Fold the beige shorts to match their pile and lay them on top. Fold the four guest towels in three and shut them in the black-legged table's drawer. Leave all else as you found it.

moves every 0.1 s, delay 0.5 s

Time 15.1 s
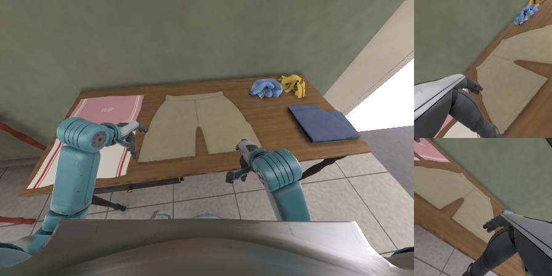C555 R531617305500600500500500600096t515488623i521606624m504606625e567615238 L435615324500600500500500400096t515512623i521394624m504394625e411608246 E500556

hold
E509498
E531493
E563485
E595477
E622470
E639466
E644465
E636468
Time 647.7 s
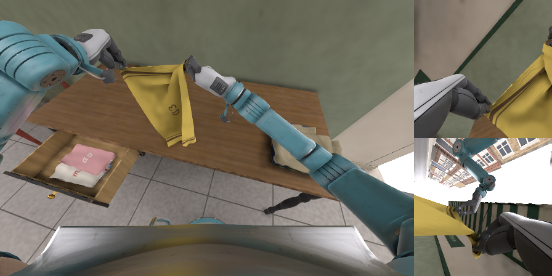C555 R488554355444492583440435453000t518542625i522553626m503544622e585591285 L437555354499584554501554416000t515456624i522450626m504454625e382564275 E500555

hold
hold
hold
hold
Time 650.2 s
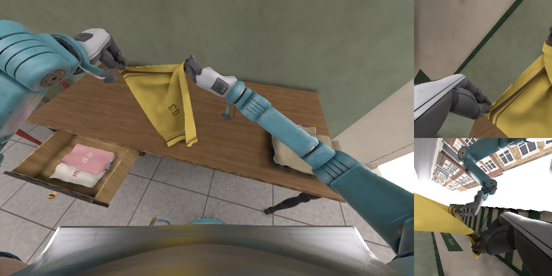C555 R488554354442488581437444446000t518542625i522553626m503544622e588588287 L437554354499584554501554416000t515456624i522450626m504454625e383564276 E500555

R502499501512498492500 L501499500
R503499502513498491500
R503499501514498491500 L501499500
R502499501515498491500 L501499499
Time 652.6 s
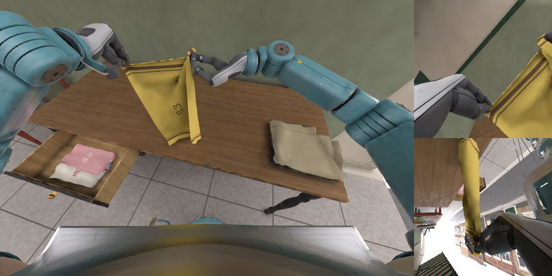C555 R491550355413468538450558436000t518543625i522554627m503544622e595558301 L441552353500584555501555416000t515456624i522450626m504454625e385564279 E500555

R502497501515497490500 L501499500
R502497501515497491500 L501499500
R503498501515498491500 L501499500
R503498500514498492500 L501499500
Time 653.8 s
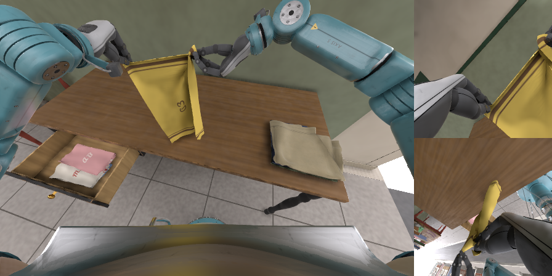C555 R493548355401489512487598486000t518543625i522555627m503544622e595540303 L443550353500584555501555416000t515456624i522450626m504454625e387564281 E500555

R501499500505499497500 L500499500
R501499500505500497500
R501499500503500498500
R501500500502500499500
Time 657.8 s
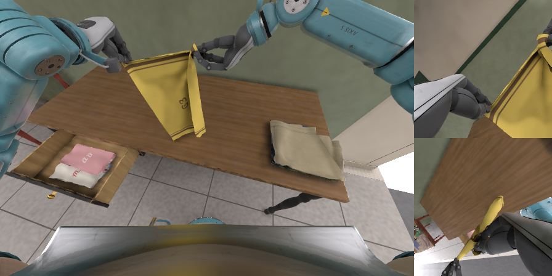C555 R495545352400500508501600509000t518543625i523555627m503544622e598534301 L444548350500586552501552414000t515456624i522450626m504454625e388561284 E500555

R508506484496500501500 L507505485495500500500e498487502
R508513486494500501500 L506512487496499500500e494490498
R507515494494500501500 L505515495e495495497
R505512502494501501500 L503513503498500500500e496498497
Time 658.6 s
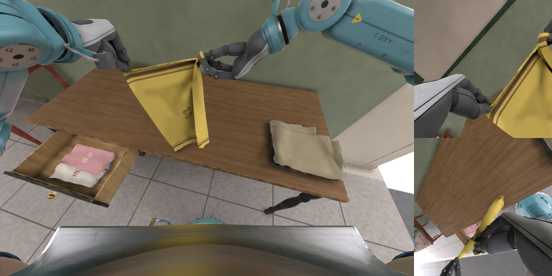C555 R500546340400500508500600504000t518543625i523555627m503544622e607535296 L449549338499592540501540408000t515456624i522450626m504454625e389554287 E500555

R503510516493503501500 L501510518
R502509517492503501500 L501510518
R503510519490504502500 L501510519499500500500
R503511519489505502500 L501511520
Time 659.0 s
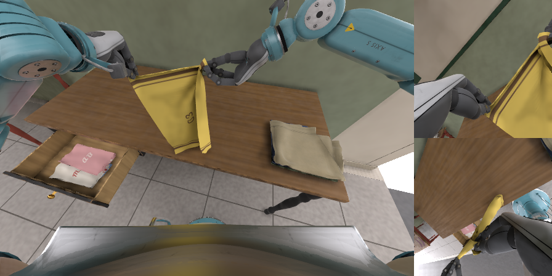C555 R501551343400500509500600496000t518543625i523555627m503544622e606538297 L451554341500593538501538407000t515456624i522450626m504454625e389555287 E500555

R503511520488505502500 L501512521499500501500
R502511520488505502500 L500511521499500501500
R502512518489505503500 L500512519498500500500
R502512516490506503500 L500512517
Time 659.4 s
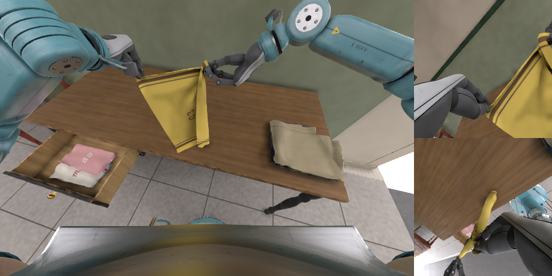C555 R502554350401500513498599486000t518543625i522554627m503544622e602540299 L452558348500593536501536407000t515456624i522450626m504454625e391557288 E500555

R502512515490506503500 L500512516499500500500
R501513514490505502500 L500513516499500500500
R501513515490505502500 L500513516498500500500
R501512515490506503500 L499513516
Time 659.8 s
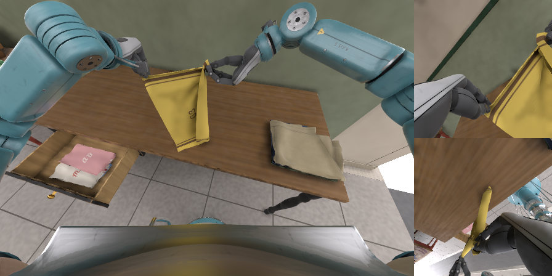C555 R502559358402500519494595470000t518543625i522555627m503544622e597543302 L452562356499594534501534406000t515456624i522450626m504454625e393559290 E500555

R501513514490507503500 L499513515499500501500
R501514512490507504500 L499514514499500501500
R501514512490507504500 L499513513498500500500
R501514512490507504500 L499514513
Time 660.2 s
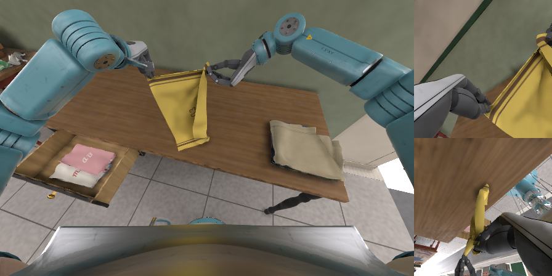C555 R503564365403500526489590458000t518543625i522555627m503544622e593546304 L453567363500595532501532405000t514456624i522450626m504454625e396561291 E500555

R501513513490507504500 L498514514498500500500
R501514513490508504500 L499515514
R501514512490508505500 L499514513
R501514511490508505500 L498514511499500500500
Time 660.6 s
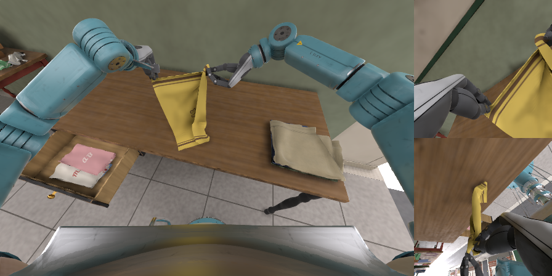C555 R503569370406500534481583447000t518544625i522555627m503544623e589550306 L453573369499595530501530405000t514456624i522450626m504454625e398563292 E500555

R501514510490508506500 L498514511
R501514510490508506500 L498515511
R501515510490508506500 L498514511499500501500
R501514510490508505500 L498513510
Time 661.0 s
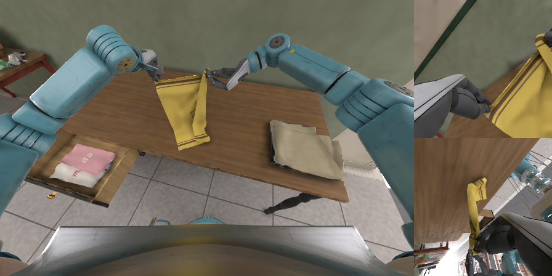C555 R502575376409500542471573438000t518544625i522555627m503544623e584553306 L453578374500596528501528404000t514456624i522450626m504454625e400565293 E500555

R501509507493506504500 L499509507
hold
hold
hold
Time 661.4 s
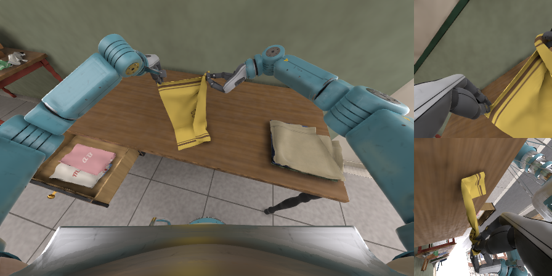C555 R502580380414500551459561432000t518544625i523556627m503544623e580557307 L453584379500596527501527404000t514456624i522450626m504454625e403566294 E500555

hold
hold
hold
hold
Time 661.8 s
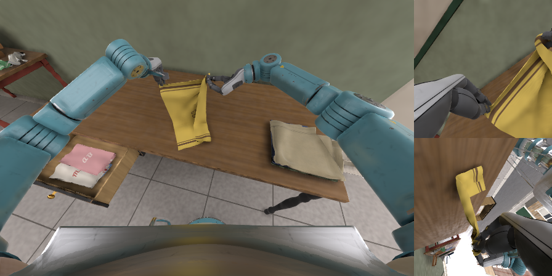C555 R502583382417500556453554430000t518544625i523556627m503544623e579559307 L453586381500597526501526403000t514456624i522450626m504454625e404567294 E500555

hold
R502500499 B501500500
R503500498 L499501499 B502500501
R504501497 L501501498 B503501502
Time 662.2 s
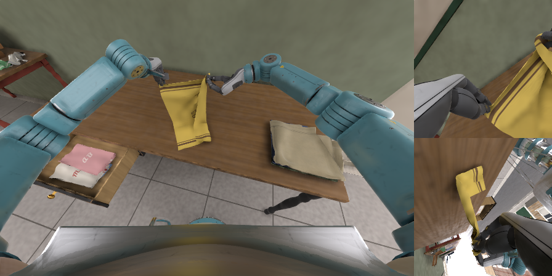C555 R502583382417500556453554431000t518544625i523556627m503544623e579559307 L453586381500597526501526403000t514456624i522450626m504454625e404567294 E500555

R505501496500501500500 L502501496 B504501503
R506501495 L502501495500501500500 B505501503
R507501493 L503501495 B506501503
R508501492499502500500 L505501494 B507501504
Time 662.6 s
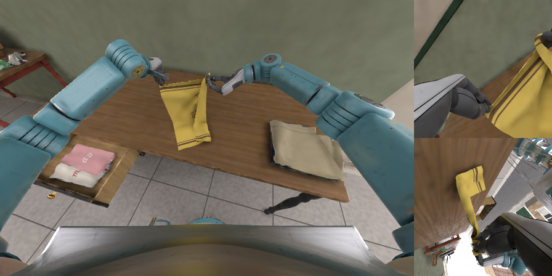C555 R503583382417500556453554431000t518544625i523556627m503544623e580559307 L453586381500596526501526404000t514456624i522450626m504454625e404567294 E500555

R508501491 L505501493 B508501505
R509501490500502500500 L506501492500501500500 B509501506
R510501489500502500500 L507500491500502500500 B510501506
R511501487 L508501490 B511502507
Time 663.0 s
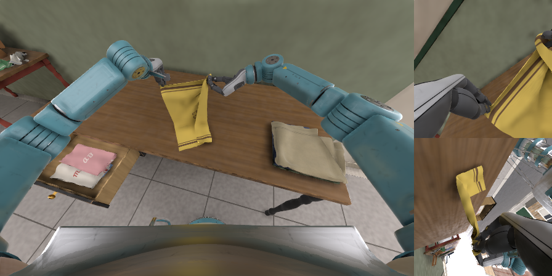C555 R504583380418500557452555431000t518544625i523556627m503544623e584560305 L454586379500596526500526404000t514456624i522450626m504454625e403568294 E500555

R512501486499502500500e521497490 L508501489499501501500 B512502507
R511501486 L508501489499502501500 B513502507
R512500485500502500500 L509501488 B514502508
R513501484500502500500 L511501487500502500500 B514502509
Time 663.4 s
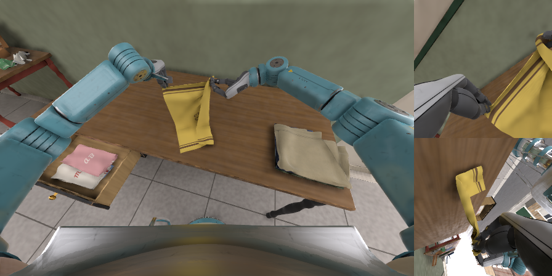C555 R507583376419500558451555432000t518544625i523556627m503544623e591560303 L458586376501596527499527404000t514456624i522450626m504454625e404569294 E500555

R513501483499503500500 L511501487500502500500 B514502509
R514501482 L511501486 B515502509
R514500481500502501500 L511500485500502500500 B516502509
R514501481500502501500 L511501486 B516503510
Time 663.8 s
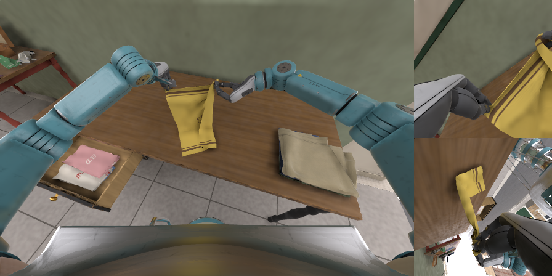C555 R511583371420500560450555433000t518544625i523556627m503544623e599560299 L462587372501596526496526404000t514456624i522450626m504454625e404570294 E500555

R514501480500503500500 L511501485499502501500 B516503510
R513500480 L511501484499502501500 B517503510
R514500480499502500500 L512501484500502500500 B517502510
R514501480499503500500 L512501485500502500500 B517502510
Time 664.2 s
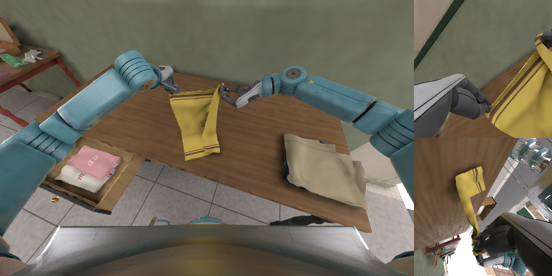C555 R517583364422500562448555434000t518544625i523556627m503544623e608560293 L467587366502596527494527404000t514456624i522450626m504454625e405571294 E500555

R514500479 L512500484500502501500 B516503510
R513500479500502500500 L511500483499502501500 B516503510
R512500479500502500500 L510501483499502500500e503500502 B516502510
R513501480499503500500 L511501484500502500500 B517502510
